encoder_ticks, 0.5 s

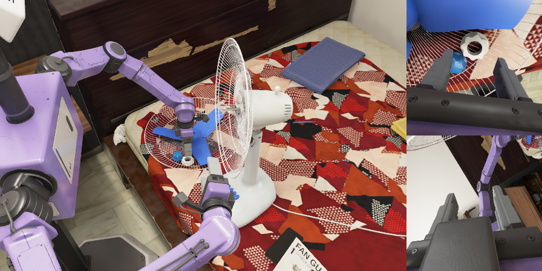R joints 108 70 67 102 13 -66 36, 500 -158 563, 3 98 -21, -32 -19 -93, 56. L joints 54 56 84 76 74 59 4, 450 348 87, -6 -17 -98, 5 -98 17, 64. Torso joints 756. Base. Camera 453 -767 1361, 4 68 -73, 99 -13 -6
3274,2840,2811,3213,2194,1296,2455,56,2665,2682,3001,2911,2892,2717,2095,64,756,0,0,2048

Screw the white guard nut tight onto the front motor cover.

3274,2840,2811,3212,2195,1295,2454,56,2660,2674,3001,2901,2893,2707,2092,64,756,0,0,2048
